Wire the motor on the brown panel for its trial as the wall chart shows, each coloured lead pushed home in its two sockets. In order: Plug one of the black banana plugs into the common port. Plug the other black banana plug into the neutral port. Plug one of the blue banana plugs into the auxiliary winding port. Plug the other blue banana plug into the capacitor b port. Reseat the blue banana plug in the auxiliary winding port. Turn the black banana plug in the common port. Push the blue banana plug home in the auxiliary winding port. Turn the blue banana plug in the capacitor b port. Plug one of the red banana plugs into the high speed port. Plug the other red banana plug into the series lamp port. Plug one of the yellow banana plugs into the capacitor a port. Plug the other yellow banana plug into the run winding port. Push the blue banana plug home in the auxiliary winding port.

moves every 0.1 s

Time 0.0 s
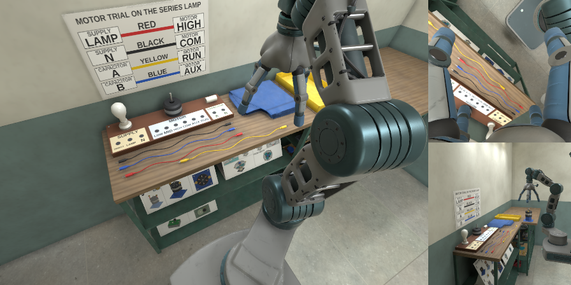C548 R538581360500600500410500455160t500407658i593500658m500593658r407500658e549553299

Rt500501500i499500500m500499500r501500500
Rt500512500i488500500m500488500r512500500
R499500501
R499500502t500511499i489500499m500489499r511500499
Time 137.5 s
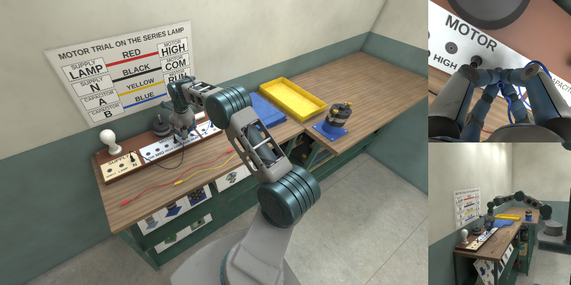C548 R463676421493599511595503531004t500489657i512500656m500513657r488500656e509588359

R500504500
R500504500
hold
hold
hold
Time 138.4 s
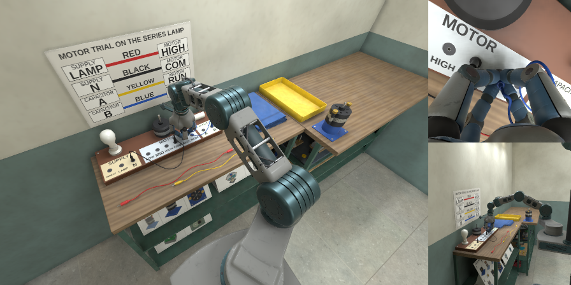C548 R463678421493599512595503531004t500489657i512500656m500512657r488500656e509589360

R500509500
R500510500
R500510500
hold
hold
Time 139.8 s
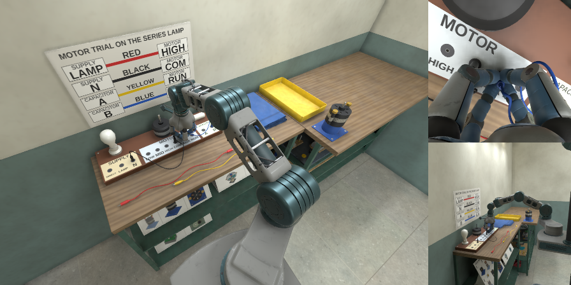C548 R462679421492599512595504531004t500489657i512500656m500512657r489500656e508590360

hold
R501509500
R501504500
R501499500t500520487m500470479r528500481
R501498500t500514491i479500486m500478485r520500487
Rt500501497i495500496m500495495r504500496
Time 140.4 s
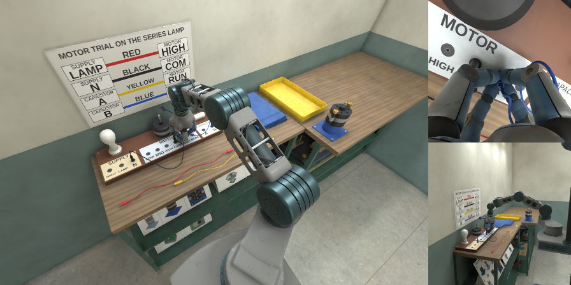C548 R463679421493599511595503531005t500489657i512500656m500512657r488500656e509589360

Rt500492500i507500500m500507500r492500501
Rt500491501i508500501m500508501r491500502
Rt500491502i509500502m500509502r491500502
Rt500493501i504500501m500504501r496500501
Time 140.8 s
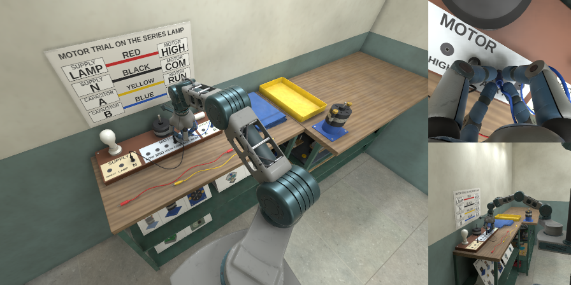C548 R463679421493599511595503531020t500480657i520500657m500520657r480500657e509589360

Rt500495501
Rt500497501
hold
Rt500499501
R499499499t500494500i505500500m500505500r495500500
R498495499t500493500
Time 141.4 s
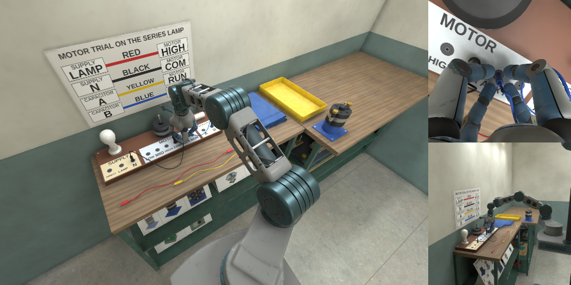C548 R463679421493599511595503531026t500476658i522500657m500522658r478500658e509589359

R498490499501499501500t500493500m500505500
R498482499501497500500m500503500
R501476500501494499500m500502500
R502472501501488499500e505492497
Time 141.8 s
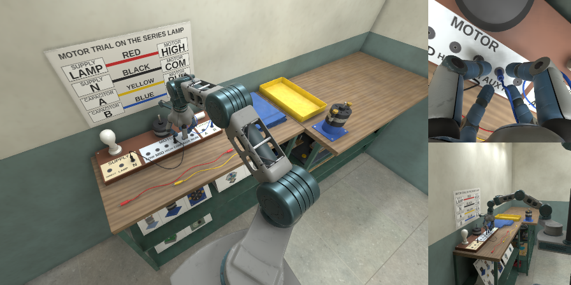C548 R462672420492599512594503535037t500470658i526500658m500526658r474500658e509586358

R503469502501481498500t500503500e506493497
R504468502502475497500t500504500m500501500
R503469502502470496500
R504472503502466495500
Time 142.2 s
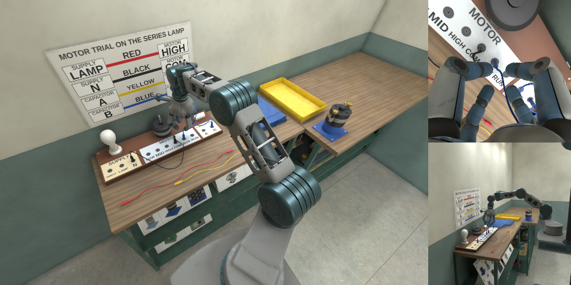C548 R464659421492599512576498565035t500473658i526500658m500527658r474500658e512582357

R505476504502465496500m500499500
R506482503502470496500
R504488502502478497500
R502494501501489498500
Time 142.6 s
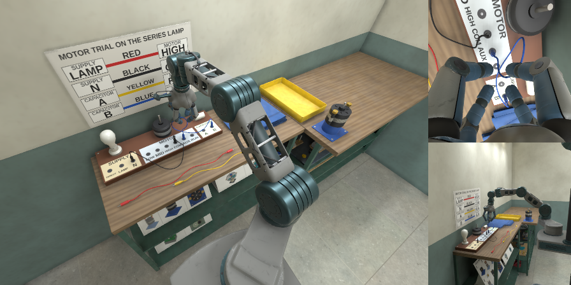C548 R466651423492599512541492591034t500474658i526500658m500526658r474500658e513579356

R501499501500496500500
hold
hold
R502496501501493498500
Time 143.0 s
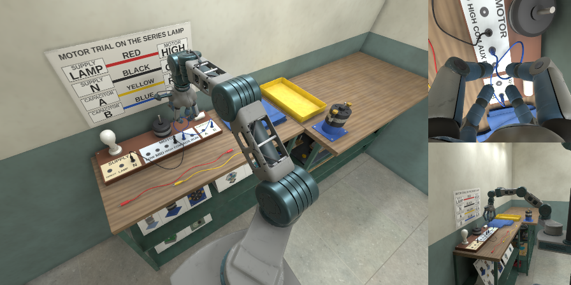C548 R466651423492599512538492592034t500474658i526500658m500526658r474500658e513579357

R506493502501485497500
R512494505502476496500e505502501
R518498509502470496500
R521502512502466496500
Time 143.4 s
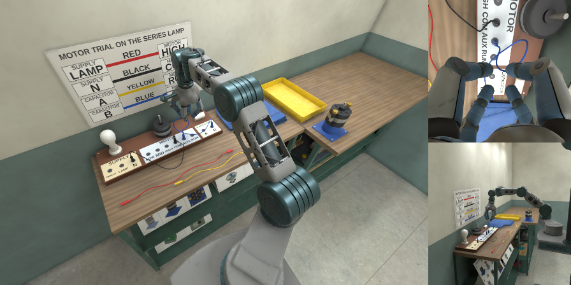C548 R471649425493599512506488599034t500474658i526500658m500526658r474500658e515580357

R522504514503463496500
R523506514503461495500
R524507513503460495500
R522508513503459495500e511508507
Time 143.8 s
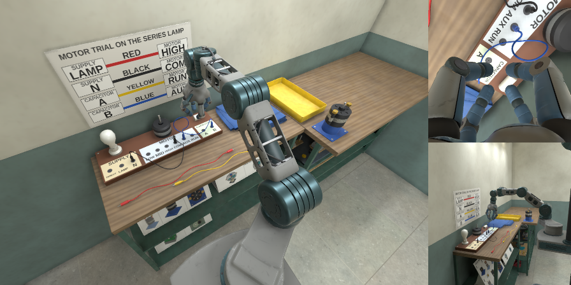C548 R480651431493599512451486586034t500474658i526500658m500526658r474500658e520581360

R522509513503459495500e512511506
R523510513503459495500
R522511513503459495500
R520513513503460495500
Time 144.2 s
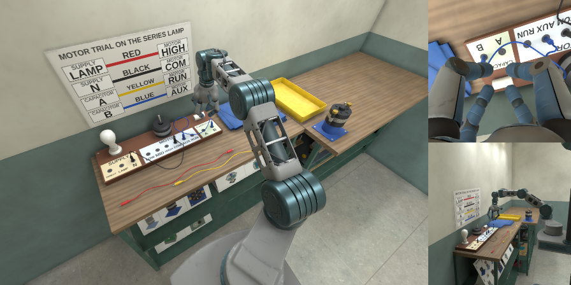C548 R490655436493599512410488542034t500474658i526500658m500526658r474500658e524585363

R519515512503461496500
R515516509503463496500
R512516507503465496500e507513504
R506514504503467496500
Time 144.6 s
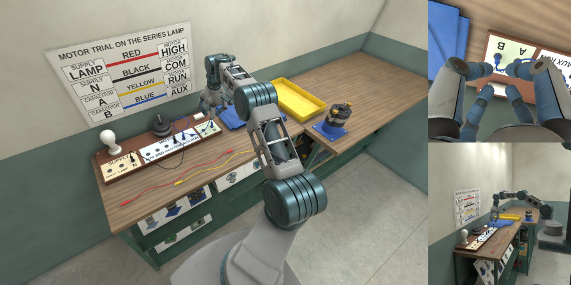C548 R496662441492599511401493488034t500474658i526500658m500526658r474500658e528590366

R503511502503472497500
R501506501502483498500
hold
hold
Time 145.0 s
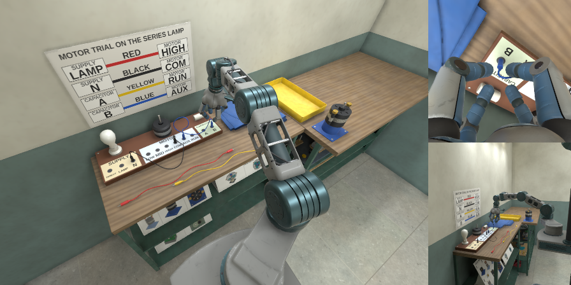C548 R497665441492599512408497462034t500474658i526500658m500526658r474500658e528592367

hold
R500509500500500500500
R499519501500499499500
R498524502
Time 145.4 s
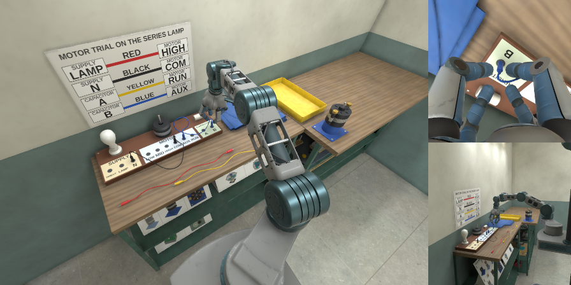C548 R497669441493599512408498461034t500474658i526500658m500526658r474500658e528593367

R498522502
R499518501
R500514501
R499510501
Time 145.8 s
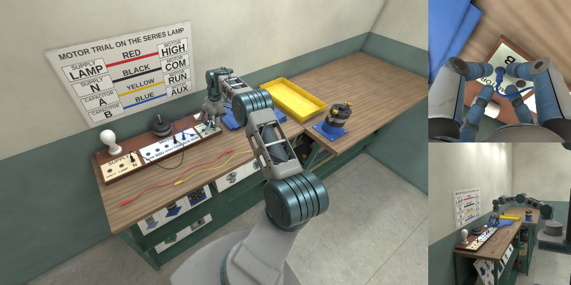C548 R497677442493599512408498461034t500474658i526500658m500526658r474500658e527597369

R500506501
R500503500
hold
hold
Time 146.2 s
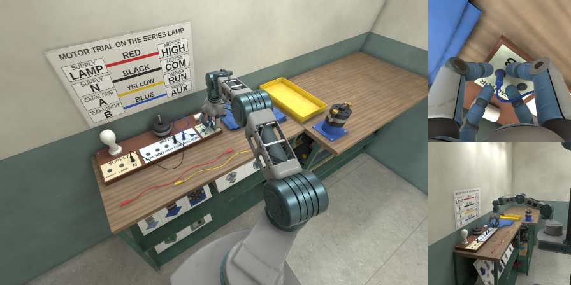C548 R496679442493599512408498461034t500474658i526500658m500526658r474500658e527597369

hold
Rt500506500i495500500m500495500r505500500
hold
Rt500506500i495500500m500495500r505500500
Rt500506500i495500500m500495500r505500500
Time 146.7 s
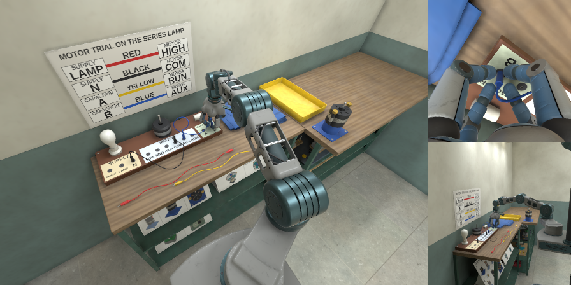C548 R496679442493599512408498461022t500480658i521500658m500521658r479500658e527597369

Rt500506500i495500500m500495500r505500500
Rt500506500i495500500m500495500r505500500
Rt500506500i495500500m500495500r506500500
Rt500506500i495500500m500495500r506500500
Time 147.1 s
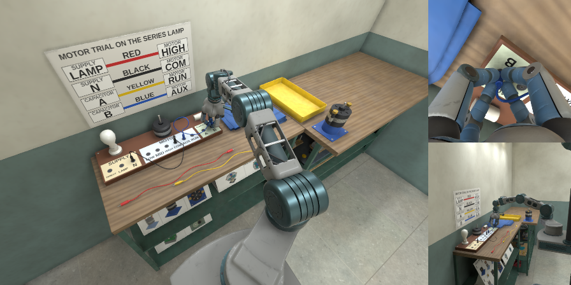C548 R496678442493599512408498461009t500487658i515500658m500516658r485500658e527597369

Rt500501500i495500500m500495500r506500500
Rt500500499i495500500m500499499r500500499
Rt500504498i498500499m500497498r504500498
Rt500513494i487500492m500485492r516500491
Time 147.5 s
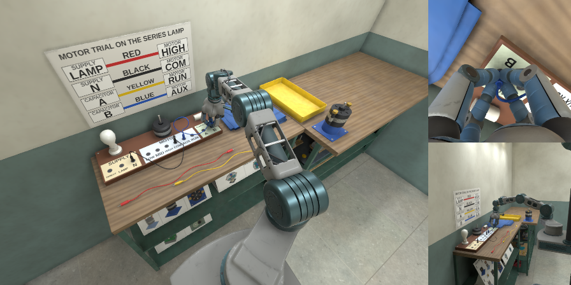C548 R496678442493599512408498461008t500488658i513500658m500515658r485500658e527597369

Rt500518490i478500486m500476486r526500485
Rt500518490i477500485m500475485
R500500500500505501500i478500486
R500500500499514502500m500476486r524500485e501502500
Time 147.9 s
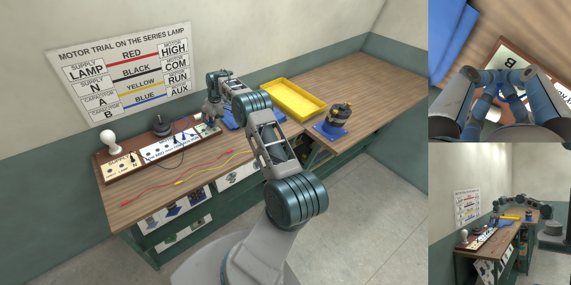C548 R497679442493599512406497466005t500489658i511500657m500514657r487500658e527597369

R500500500498525503500t500516491
R500500500497535504500t500517490i477500485m500475485r526500484
R499500500497542505500t500520488i474500483m500472482r529500481
R499500500497544505500t500521487i471500480m500469479r531500479e499499500
